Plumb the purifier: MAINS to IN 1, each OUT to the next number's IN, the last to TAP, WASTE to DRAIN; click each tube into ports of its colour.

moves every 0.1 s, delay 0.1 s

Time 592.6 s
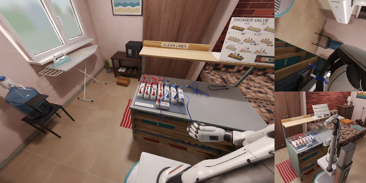C544 R604665334482548586407520469000t524552653i526580656m509563589r485561580l469559572e582544266 E514543

R517448511499498494500
R515449521
R513452529499500500500
R511456534499500501500
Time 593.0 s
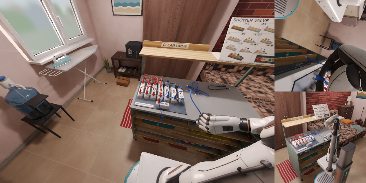C544 R613641339485552584410527467000t524552653i526580656m509563589r485561580l469559572e571539263 E514543

R509457538499500501500
R508459541499500502500
R508461542499501502500
R507467543500501502500
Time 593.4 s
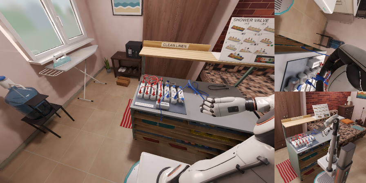C544 R617623356484555582409524466000t524552653i526580656m509563589r485561580l469559572e573541267 E514543

R505472547500501502500
R504481552500501503500
R502492554500501503500
R500502555500501504500
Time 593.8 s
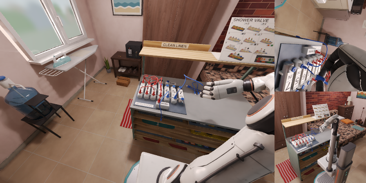C544 R619614374483557580408520466000t524552653i526580656m509563589r485561580l469559572e579545275 E514543

R499508554501501504500
R498512554501502504500
R496513552501502504500
R492517550501501505500
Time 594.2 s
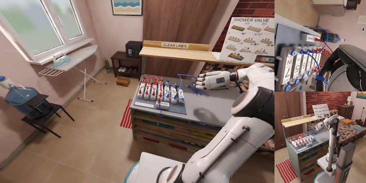C544 R619617397480558579407513466000t524552653i526580656m509563589r485561580l469559572e588556290 E514543

R487522547502500505500
R481527543502500506500
R476530537502500507500
R471532534502499507500
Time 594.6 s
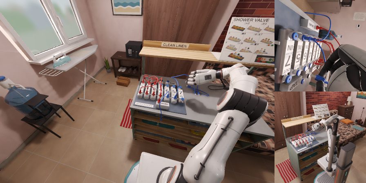C544 R613628419473557578406504465000t523552653i526580656m509563589r485561580l469559572e593573307 E514543

R467530532503498506500
R461524528502496505500t506524488
R455517524501493504500
R451510520500491503500t504524488i505476486
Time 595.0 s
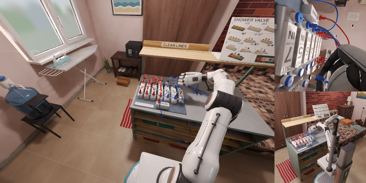C544 R597640432464554576408496460000t524552653i526580656m509563589r485561580l469559572e591584317 E514543

R450507517500490502500
R451505513500490502500
R455504510500492501500t505525487i505476485
R463503507500493501500
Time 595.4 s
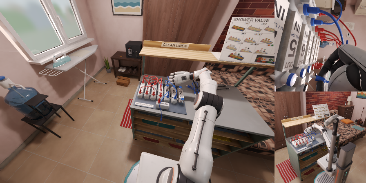C544 R578643439453553571415493448000t522552654i526580656m509563589r485561580l469559572e586591323 E514543

R470502504500494501500
R477503502500496500500
R483501501501497500500
R488500501
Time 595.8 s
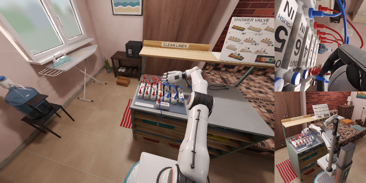C544 R564645441447553566419493441000t522552654i526580656m509563589r485561580l469559572e581594327 E514543

R495500500500499500500
hold
hold
R500503502497500503500
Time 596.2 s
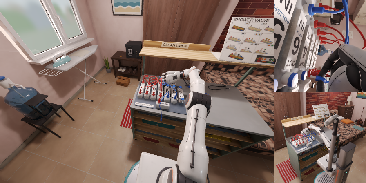C544 R561645441446553565421493439000t522552654i526580656m509563589r485561580l469559572e580595328 E514543

R499507504495500506500
R500510503
R500506500
R500503498500501501500
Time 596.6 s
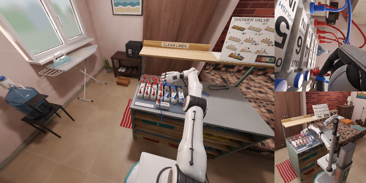C544 R561648442443553563421486440000t522552653i526580656m509563589r485561580l469559572e581605330 E514543

R500504498
R501503499
R501502499
R501502498
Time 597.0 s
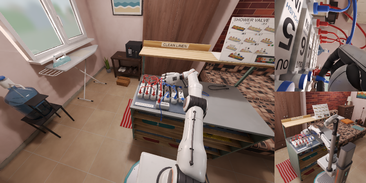C544 R561650442443552563421486440000t522552653i526580656m509563589r485561580l469559572e582605330 E514543

R502501498
R502501498
R502502497
hold
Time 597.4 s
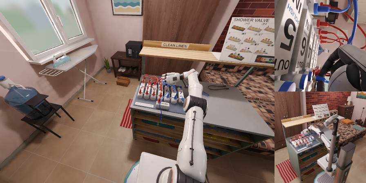C544 R561650442443552563421486440000t522552653i526580656m509563589r485561580l469559572e582604330 E514543

hold
hold
R503503497t506522489i504478487
R504504495t506520491i504480489
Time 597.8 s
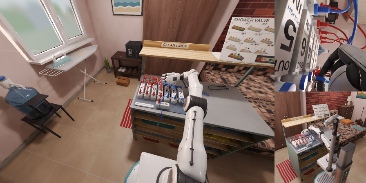C544 R561650442443552563421486440000t521552653i526580656m509563589r485561580l469559572e582604330 E514543

R504504495t505518492i503481490
R505504495500500499500t506517492i503482490
R505504495
Rt506516493
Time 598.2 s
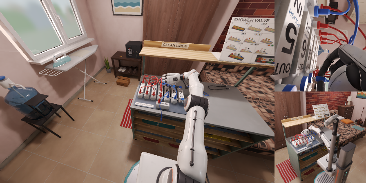C544 R562650441443552563421486440000t521553654i527580657m509563589r485561580l469559572e583602329 E514543

R503504496t506516493i504483491
Rt506515493
hold
Rt505514493
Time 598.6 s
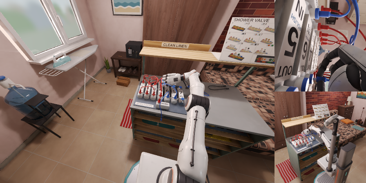C544 R563650440443552563421486440000t521554654i534580658m509563589r485561580l469559572e583601329 E514543

Ri494485491
R503503500499500501500
R502502500497500504500i497484491
R500501500496500505500
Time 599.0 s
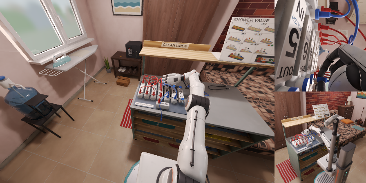C544 R563651440443552563421485440000t520553654i526581658m509563589r485561580l469559572e583602329 E514543

R500502500496500505500
R500502499
hold
hold
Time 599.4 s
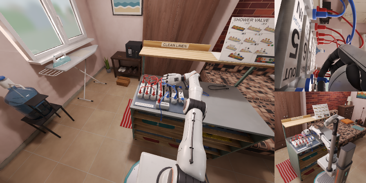C544 R563651440439552560422477441000t520553653i527581658m509563589r485561580l469559572e584611331 E514543

R499502499502500500500
R499503498503500499500i503482490
R499504498504500499500
R499505498504500498500
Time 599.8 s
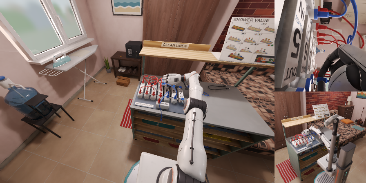C544 R563650440439550562422479440000t520553653i532580658m509563589r485561580l469559572e584607330 E514543

hold
Rt506514493i493486492
hold
hold
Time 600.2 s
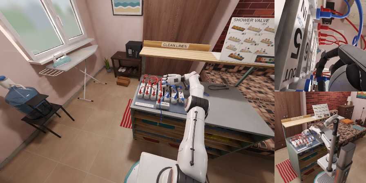C544 R563651440440549563422482440000t518554653i530580657m509563589r485561580l469559572e584605330 E514543

R500503499i501483490
hold
hold
R499502500499500501500
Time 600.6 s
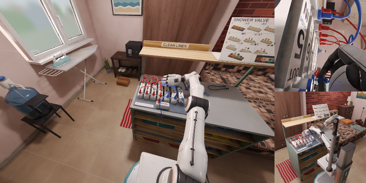C544 R563651440440549563422482440000t518553653i526580657m509563589r485561580l469559572e584605329 E514543

R500503500499500502500t508515494i503484491
R500503501499500502500t508514495i503485492
R500503501499500502500t508513495
R499503500i503485492
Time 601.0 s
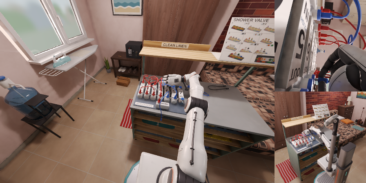C544 R563651440439549562423479440000t518553653i526580657m509563589r485561580l469559572e584608330 E514543

Rt508512496i503486493
R499503500
hold
hold
